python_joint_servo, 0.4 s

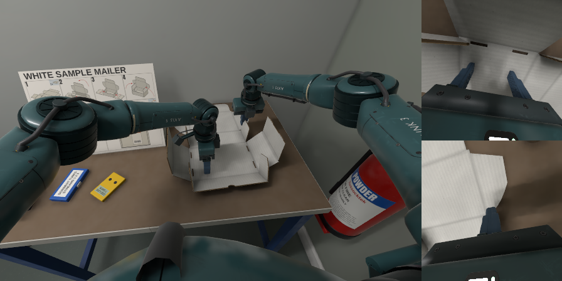R joints 86 26 -109 49 -85 62 -153, 654 -266 839, 22 -1 -98, -7 -100 0, 0. L joints 87 -9 -114 56 -79 69 -32, 498 -77 815, 0 0 -100, 100 -8 0, 74. Torso joints 375. Base. Head -11 45. Camera 107 -16 1306, 70 -14 -70, -20 -98 0
right.servo_j([1.507, 0.460, -1.895, 0.851, -1.477, 1.074, -2.663])
right.gripper.move(0.000)
left.servo_j([1.518, -0.152, -1.990, 0.969, -1.372, 1.203, -0.558])
left.gripper.move(0.074)
torso.move(0.375)
base.move(0.000, 0.000, 0.000)
head.move(-0.200, 0.780)

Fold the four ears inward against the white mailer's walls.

right.servo_j([1.635, 0.627, -1.920, 1.203, -1.534, 1.122, -2.506])
left.servo_j([1.501, -0.158, -1.999, 0.958, -1.378, 1.191, -0.565])
